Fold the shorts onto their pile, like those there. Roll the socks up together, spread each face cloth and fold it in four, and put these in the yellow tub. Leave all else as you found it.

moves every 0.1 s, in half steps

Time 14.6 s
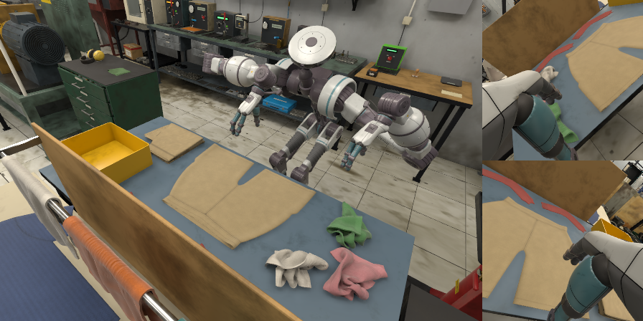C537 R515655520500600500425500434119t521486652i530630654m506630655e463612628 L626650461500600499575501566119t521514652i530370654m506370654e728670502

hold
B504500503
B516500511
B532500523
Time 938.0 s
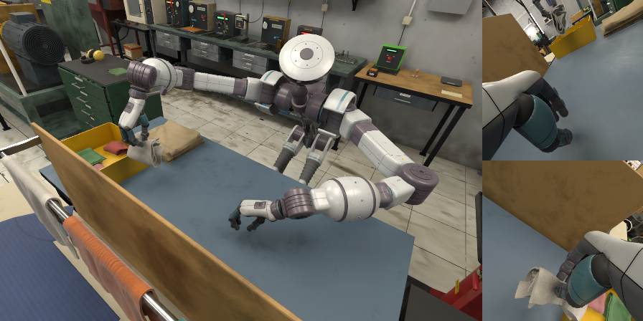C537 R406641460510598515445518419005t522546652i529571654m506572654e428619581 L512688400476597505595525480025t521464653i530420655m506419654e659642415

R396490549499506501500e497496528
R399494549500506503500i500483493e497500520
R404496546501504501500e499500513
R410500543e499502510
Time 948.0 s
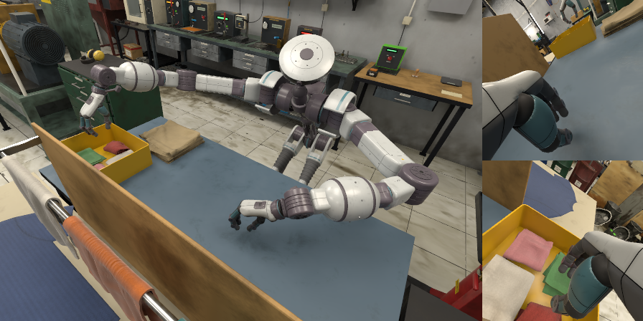C537 R339662509507599508440511421047t521524653i530592655m506592655e426631605 L512688400476597505595525480025t521464653i530420655m506419654e659642415

R452526495499498501500t500499500i500501500
R456528496e500502463
R459530496499498504500e500500469
R463532495
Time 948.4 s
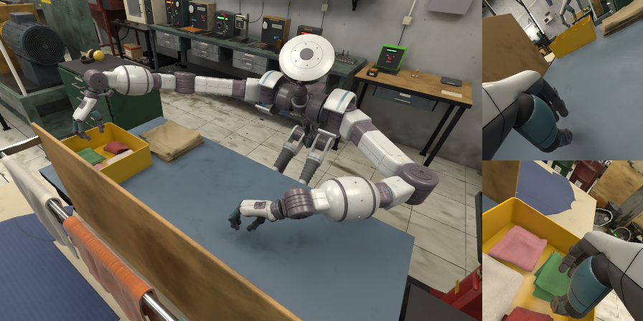C537 R330667508506600507441510420049t521524653i530593655m506593655e426631597 L512688399476597505595525480025t521464653i530420655m506419654e659642415

R466536495499500504500
R469542492496500504500
R469548492496500504500
R473550493496500504500
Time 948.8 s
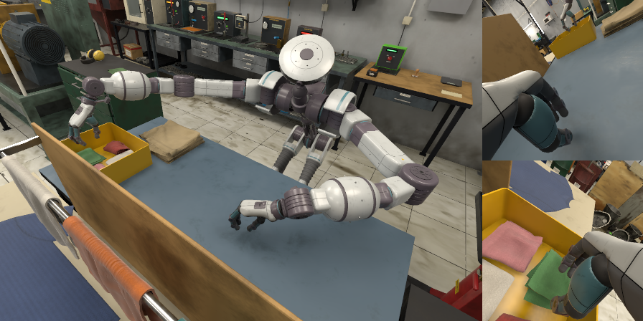C537 R323675507504600505441507419049t521523653i530593655m506593655e426634590 L512688400476597505595525480025t521464653i530420655m506419654e659642415

R477548495
R486542497497500503500
R493536499497500503500
R499532499
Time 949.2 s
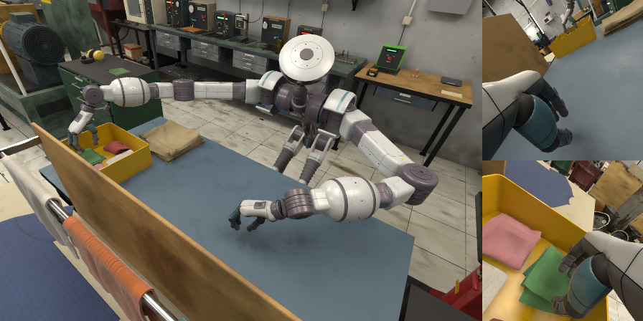C537 R320684506503600503441504419049t521523653i530593655m506593655e426638588 L512688399476597505595525480025t521464653i530420655m506419654e659642415

R500530500499502501500
R499528501499502501500
R500526503499500501500
R501522501
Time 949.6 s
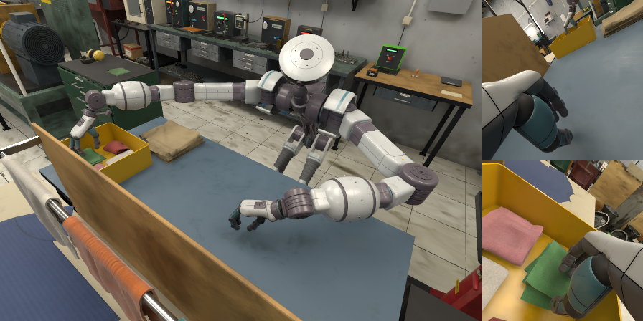C537 R320690506502600503441503420049t521523653i530593655m506593655e426641590 L512688400476597505595525480025t521464653i530420655m506419654e659642415

R501514501
R500510500
R500508500
hold
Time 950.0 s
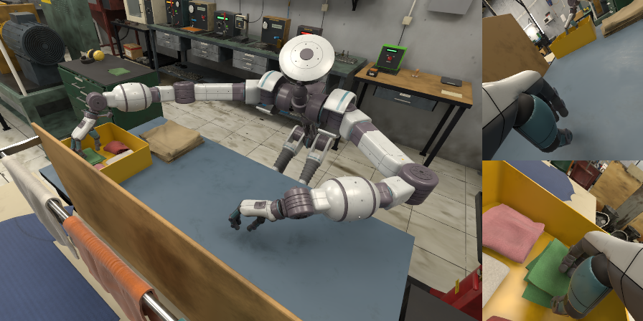C537 R320693506501600502441503419049t521523653i530593655m506593655e426643590 L512687400476597505595525480025t521464653i530420655m506419654e659642415

hold
hold
R500502500499500501500
R500506500
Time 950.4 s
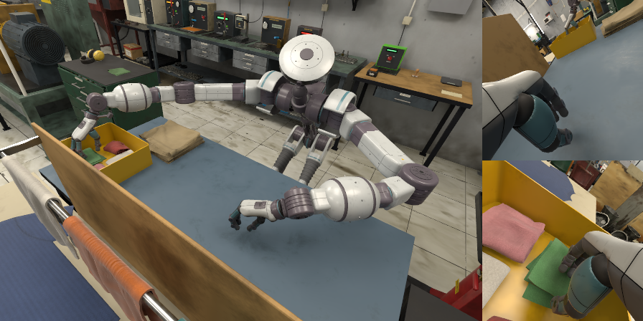C537 R320693506501600502441502419049t521523653i530593655m506593655e426643591 L512688400476597505595525480025t521464653i530420655m506419654e659642415

R500510500
R500512500499500501500
R500514500e501500510
R501516501499500501500
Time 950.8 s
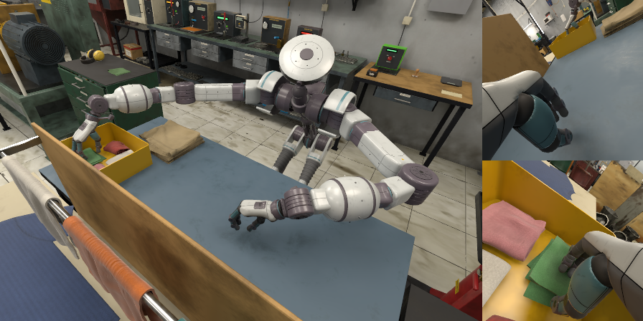C537 R320695506500600501441501419049t521523653i530593655m506592655e426644592 L512688400476597505595525480025t521464653i530420655m506419654e659642415

R500514500m500501500
R500516500497500500500
R500514500
R499512501t500501500i500499500m500499500
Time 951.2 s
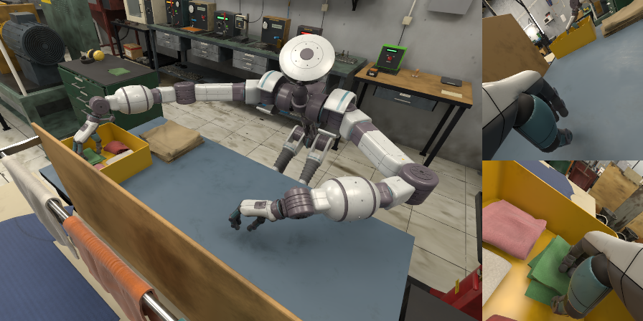C537 R320697506500600500441499419049t521524653i530592655m506592654e426645593 L512687400476597505595525480025t521464653i530420655m506419654e659642415

R497510500500500500500t500503500i500498500
R496510496t500501500i500499500
R496510496t500502500i500499500
R494508494t501508499i500495499m500498500
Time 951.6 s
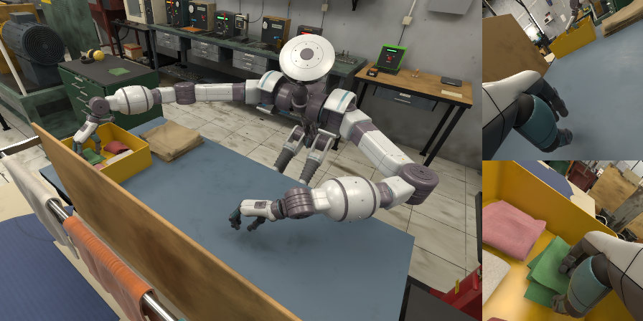C537 R319697505499600499441498419043t521526653i530589654m506590654e426645593 L512687400476597505595525480025t521464653i530420655m506419654e659642415

R494508494500500500500t501517497i500491498m500496499
R494508494t502523495i499486497m500493499
R494508494
R496506493t500508498i500492499m500496500
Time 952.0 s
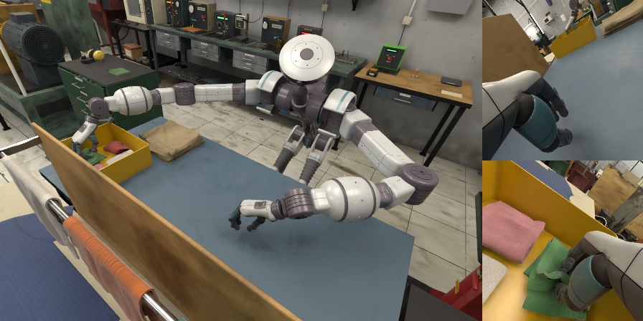C537 R318698504499600498441498419013t523547649i529578652m506582652e426645591 L512687400476597505595525480025t521464653i530420655m506419654e659642415

R496506493503500500500t499499501i500497501m500498501
R496506493t499496502i500499501
R493506493504500499500t499495502i500501501
R493506493
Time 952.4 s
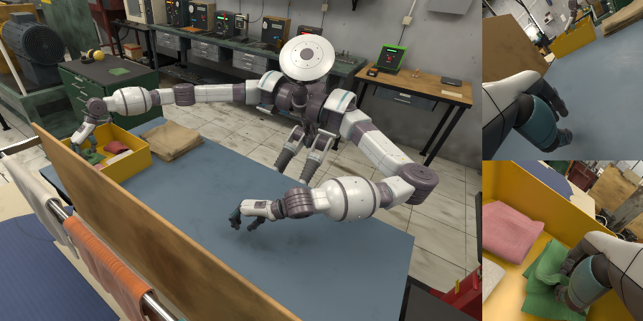C537 R317697503499600500441499419014t522543651i529575652m506579652e426645587 L512687400476597505595525480025t521464653i530420655m506419654e659642415

R496506493503500497500t500496502i500503502m500501502
Rt500496502i500504502
Rt500497501
Rt500499500i500502501m500500501
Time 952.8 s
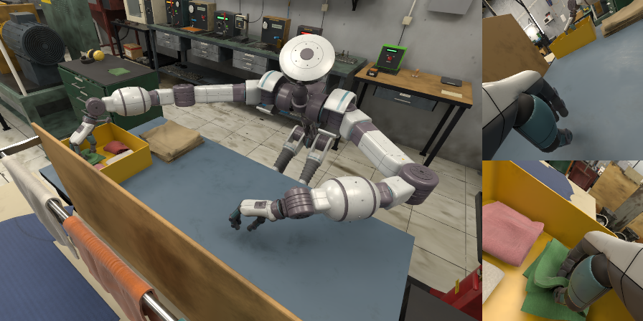C537 R317697502500600500441500419018t522539653i529576653m506579653e426644584 L512687400476597505595525480025t521464653i530420655m506419654e659642415

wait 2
Ri500503501m500501501
Rt500499500
R499506499t500503500i500501501m500500501
R496506496t500507499i500498500m500499500
R496506493t501515496i500493498m500496499
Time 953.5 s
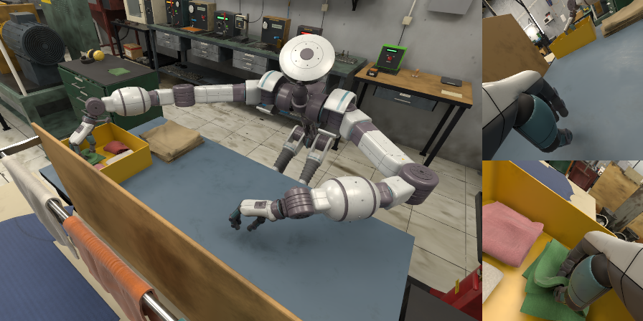C537 R317697502500600500441500419011t522543652i529573653m506576653e426644583 L512687400476597505595525480025t521464653i530420655m506419654e659642415

R494506492t502523492i500487495m500492497
R494504494t502523492i500487495m500493498
R496504493t502521492
R497504494t502521492i500487496m500495499
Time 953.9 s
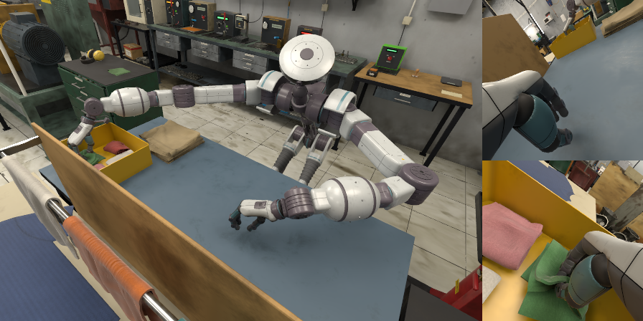C537 R316697501500600500441500419003t522548651i530571653m506572652e427643579 L512687400476597505595525480025t521464653i530420655m506419654e659642415

R497506494i500486495m501494498
Rt502521491i499485495
Rt502522491m500494498
R497502500m500494498
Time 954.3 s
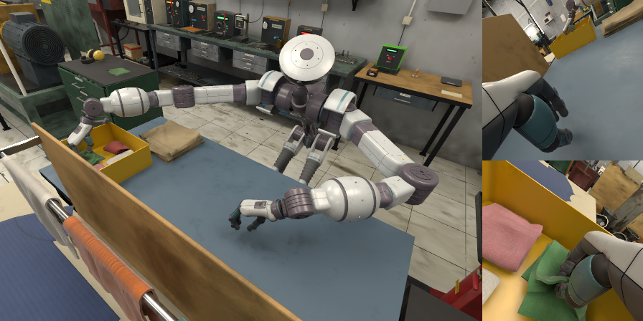C537 R316697500500600500441500419002t522548651i529570653m506570652e427643577 L512687400476597505595525480025t521464653i530420655m506419654e659642415

R496500499t502523491i500485494
R497494497i500484494
R497488497t502524491m500494498
R496482496
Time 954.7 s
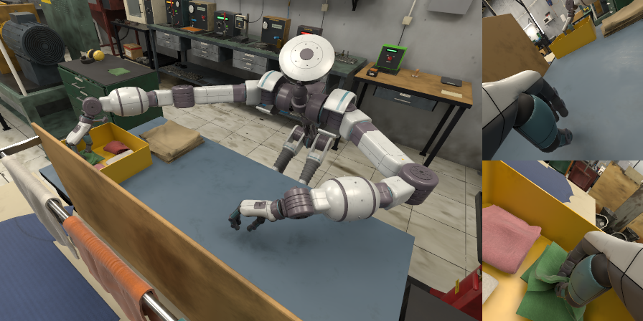C537 R315695500500600500441500419002t522548652i529570653m506570653e427642576 L512688400476597505595525480025t521464653i530420655m506419654e659642415

R496480493
R497478492t503524490i500483493m501493497
R497476494
R496476496
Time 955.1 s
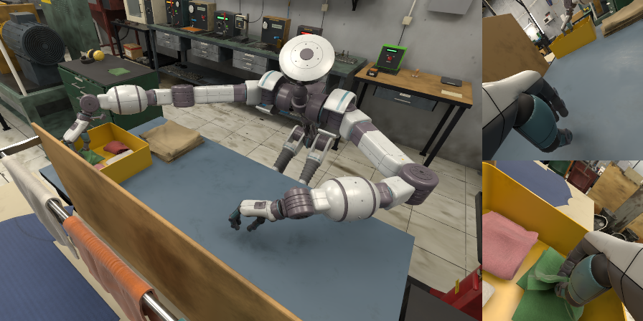C537 R314691498500600500441500419002t522548652i529571654m506570653e428639571 L512688399476597505595525480025t521464653i530420655m506419654e659642415

R494476494
R494476494
R497476492
R499478493e514474455
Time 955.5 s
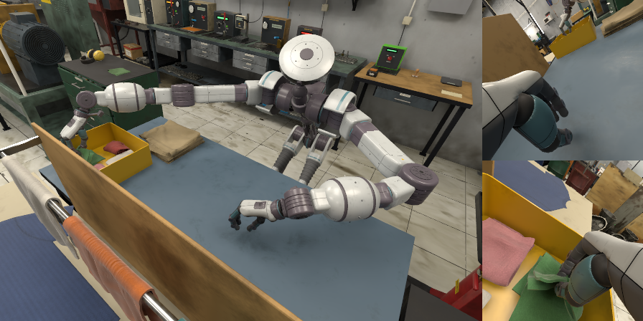C537 R313686497500600500441500419002t522548652i529571654m506570653e430635563 L512688400476597505595525480025t521464653i530420655m506419654e659642415

R501482496e510482470
R501488499
hold
hold
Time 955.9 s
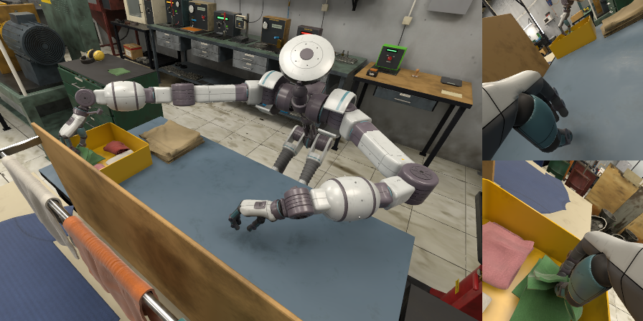C537 R314684497500600500441500419002t522548652i529571654m506570653e431632559 L512687400476597505595525480025t521464653i530420655m506419654e659642415

hold
R500500500
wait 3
R500494503e493506530
R501486504499500501500e485514564
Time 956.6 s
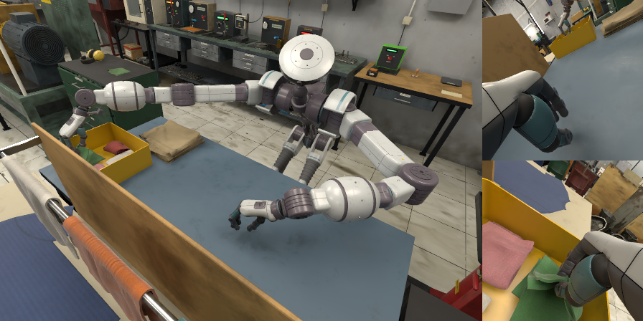C537 R314683496500600501441501420002t522548652i529571654m506570653e430633561 L512688399476597505595525480025t521464653i530420655m506419654e659642415

R506478508497500503500
R509470508494500503500
R510464510
R511458508496500501500
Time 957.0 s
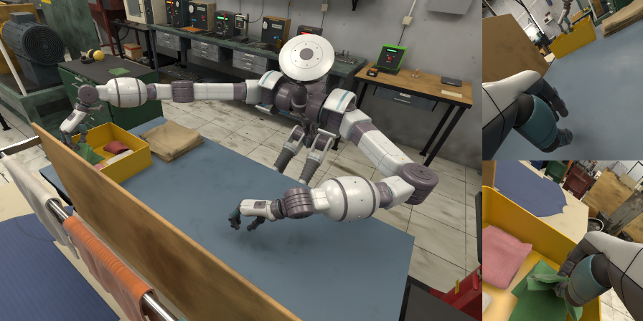C537 R315678498498600499440498420002t522548652i529571654m506570653e427635576 L512687400476597505595525480025t521464653i530420655m506419654e659642415

R513454507496500501500
R510450510496500501500
R510448510
R511446508497500500500t502524490
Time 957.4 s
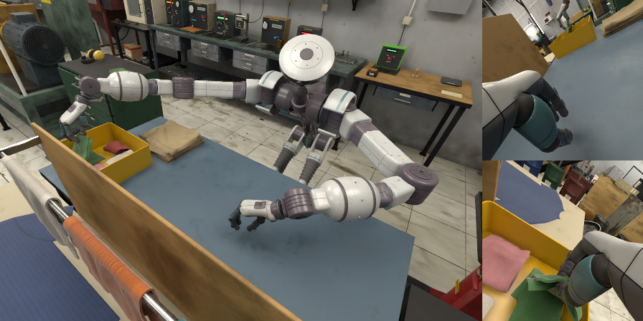C537 R317669500497600497440495420002t522548652i529571654m506570653e426633584 L512687400476597505595525480025t521464653i530420655m506419654e659642415

R513442507
R511438508
R511432508e503468508
R511428508e504460507
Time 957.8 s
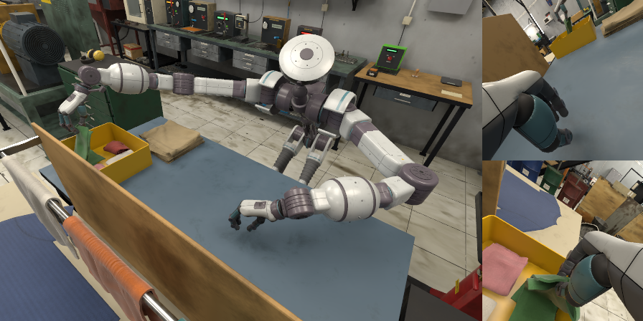C537 R319656501497600496440495420002t522549652i529571654m506570653e426628587 L512688400476597505595525480025t521464653i530420655m506419654e659642415

R513422510
R514420508500498500500
R516420507
R516424507
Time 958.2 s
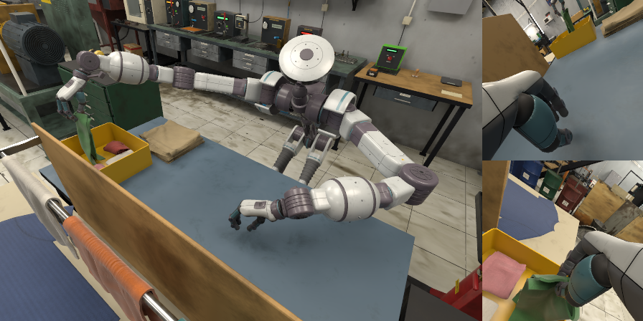C537 R322640503496600496441494420002t522549652i529571654m506570653e427621587 L512687400476597505595525480025t521464653i530420655m506419654e659642415

R517424506
R520422503
R527418498501498499500
R534416494501496499500
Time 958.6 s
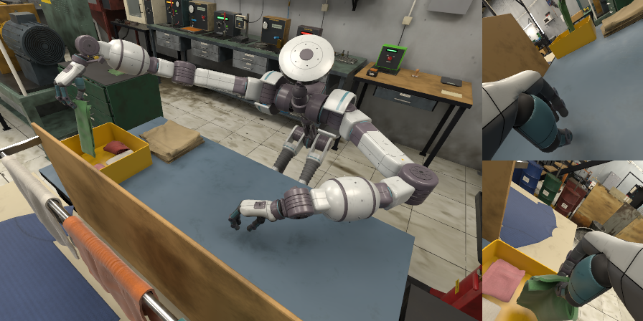C537 R326624504497600496441495419002t522549652i529571654m506570653e428614586 L512688400476597505595525480025t521464653i530420655m506419654e659642415

R542416488501494499500e511458491
R548422485501494499500e510460499
R552434484501494499500
R555450481501492499500
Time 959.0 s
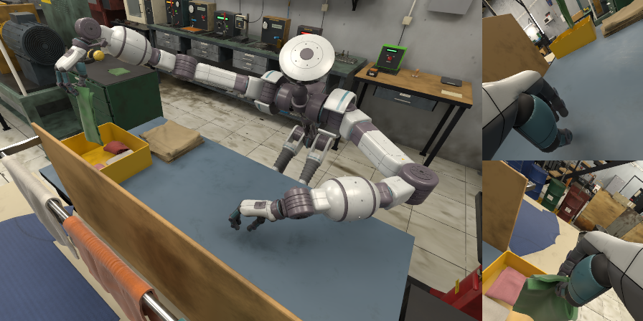C537 R335609501497600496444495417001t523549652i529571654m506570653e430606585 L512687400476597505595525480025t521464653i530420655m506419654e659642415

R561470478501492499500
R566482475501492499500
R576490471503492497500
R589492464503490497500e497510525
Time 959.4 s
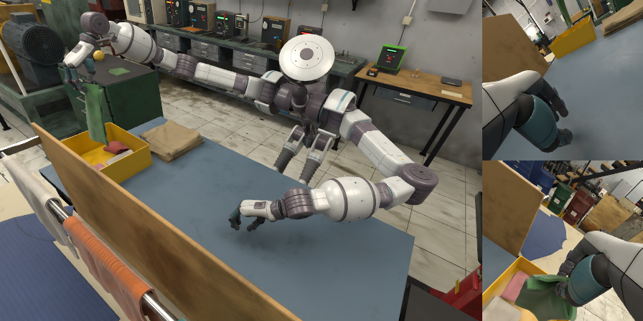C537 R348604497498600498449497414001t523548652i529571654m506570653e429608590 L512688400476597505595525480025t521464653i530420655m506419654e659642415

R600494458503490497500e497504525
R606494455503490497500
R610494454501490496500
R608498452501490496500
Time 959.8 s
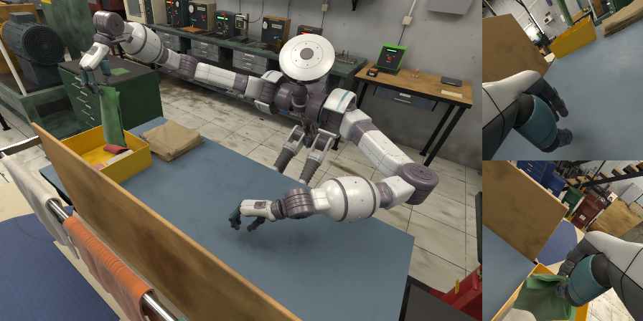C537 R369603488498600499454499411001t523548652i529571654m506569653e429609595 L512687400476597505595525480025t521464653i530420655m506419654e659642415

R607498451501492496500e500502500
R606498452500492497500e500498497
R604500454500494497500e501498499
R603504455500494497500
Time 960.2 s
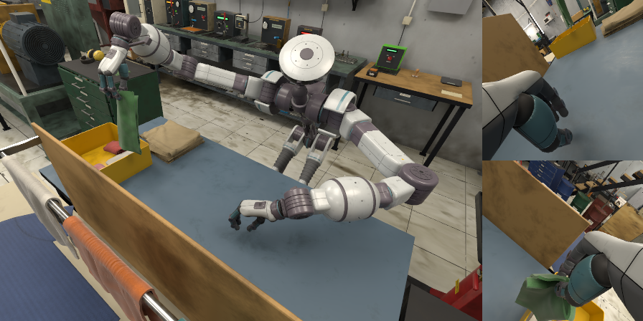C537 R390603479499600500459500409001t523548652i529571654m506569653e429610595 L512688400476597505595525480025t521464653i530420655m506419654e659642415

R603504452
R603508452500496497500
R603510452501496499500e503496483
R603512455500496500500e503490477
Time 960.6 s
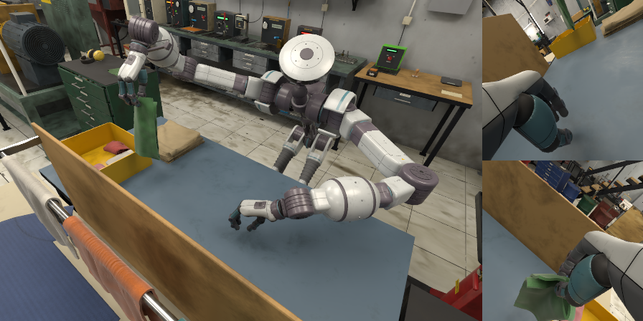C537 R411604470500600500461500408001t523548652i529571654m506569653e429610591 L512688399476597505595525480025t521464653i530420655m506419654e659642415

R603510455500496500500e503494475
R600512455e503496469
R593516457500498497500e504494467
R589516458500498497500e504496467
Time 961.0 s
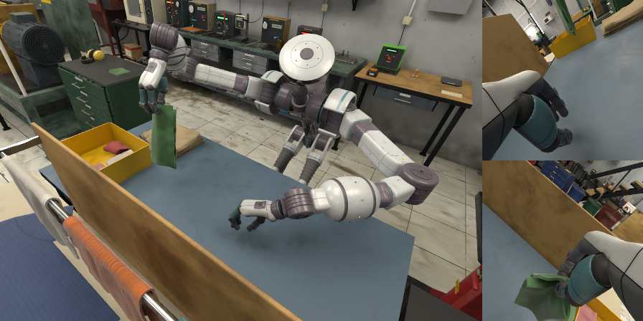C537 R431607461499600500462500407001t523548652i529571654m506569653e429608585 L512688400476597505595525480025t521464653i530420655m506419654e659642415

R582516460e505494463
R579516463e505494466
R576520465e505496469
R573522465
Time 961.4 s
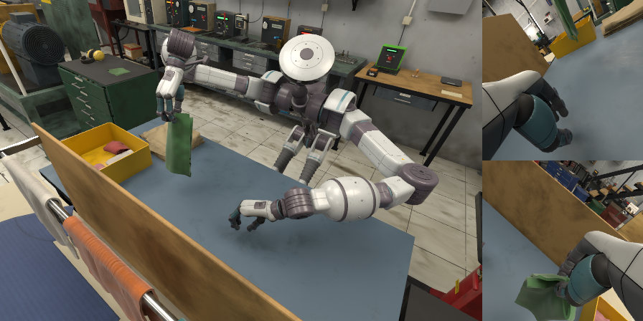C537 R447610453500600500463500407001t523548652i529571654m506569653e431607578 L512687400476597505595525480025t521464653i530420655m506419654e659642415

R569526467
R568528468
R566530470
R565534471e507500467
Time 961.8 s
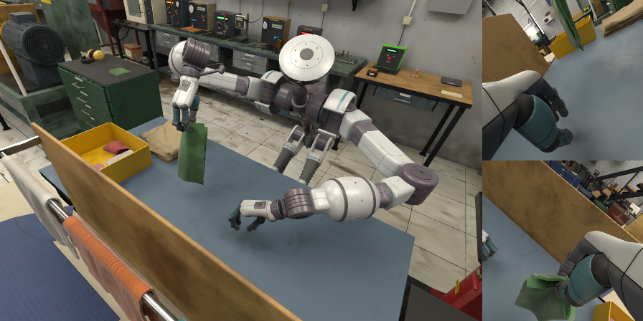C537 R459615448500600500463500407001t523548652i529571654m506569653e432607571 L512688400476597505595525480025t521464653i530420655m506419654e659642415

R562536471e508496469
R559538471
R555542473
R551542474
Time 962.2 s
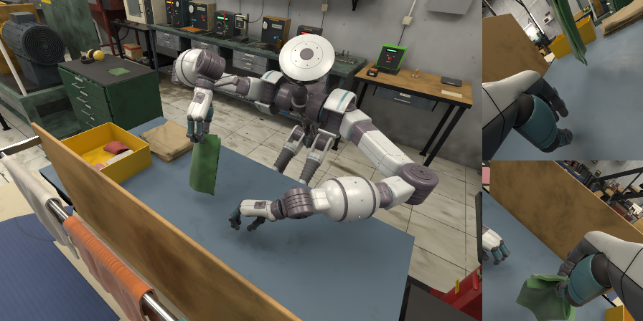C537 R471622442500600500463500407001t523548652i529571654m506569653e433608564 L512688400476597505595525480025t521464653i530420655m506419654e659642415

R544538478
R537532483
R525526488
R517518491
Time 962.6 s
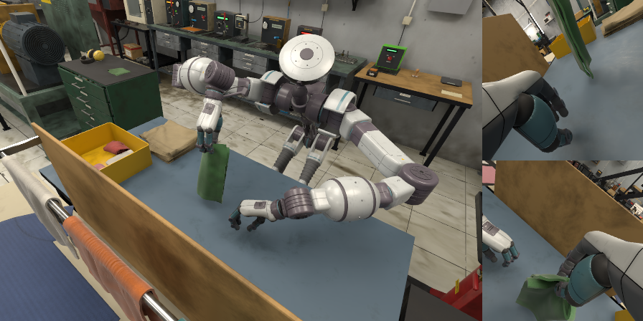C537 R480630437500600500463500407001t523548652i529571654m506569653e434610559 L512688400476597505595525480025t521464653i530420655m506419654e659642415

R507510496
hold
hold
hold
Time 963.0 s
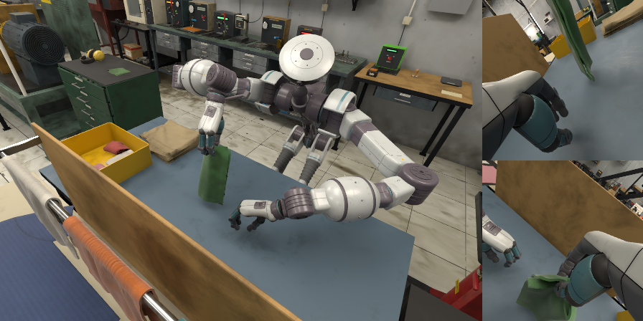C537 R481632437500600500463500407001t523548652i529571654m506569653e434610558 L512688400476597505595525480025t521464653i530420655m506419654e659642415

hold
hold
hold
hold
hold
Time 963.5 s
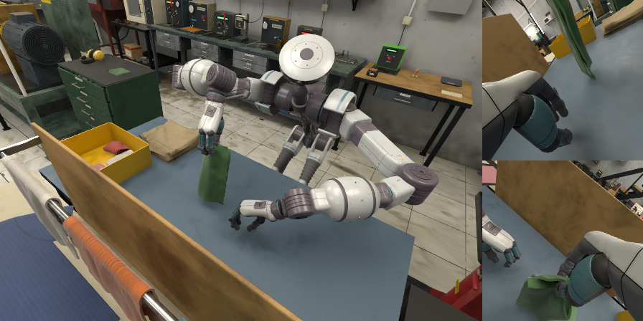C537 R481632437500600500463500407001t523548652i529571654m506569653e434610558 L512688400476597505595525480025t521464653i530420655m506419654e659642415

hold
hold
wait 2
R500506497 L501500501
R499514493 L503498506t500499500i500501500m500501500
